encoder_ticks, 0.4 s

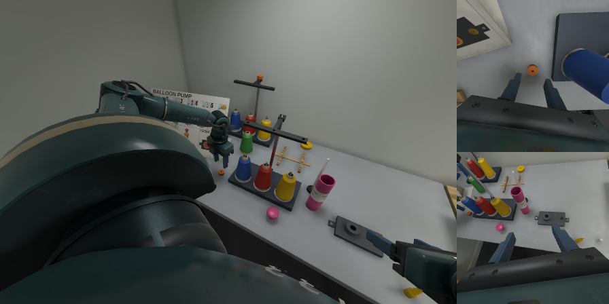R joints 44 31 -55 129 -144 80 33, 427 -13 258, 53 48 -70, 67 -75 0, 74. L joints 49 83 -77 89 -94 62 15, 363 524 76, 1 -1 -100, 15 -99 1, 47. Torso joints 486. Base. Head 54 42. Camera 78 68 621, 43 60 -67, 81 -58 0
2545,2396,1427,3520,407,2958,2423,74,2603,2990,1173,3055,977,2748,2218,47,486,0,0,2048,2668,2527

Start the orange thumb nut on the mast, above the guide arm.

2545,2396,1427,3520,407,2958,2423,74,2594,2981,1170,3043,976,2736,2215,47,486,0,0,2048,2667,2527
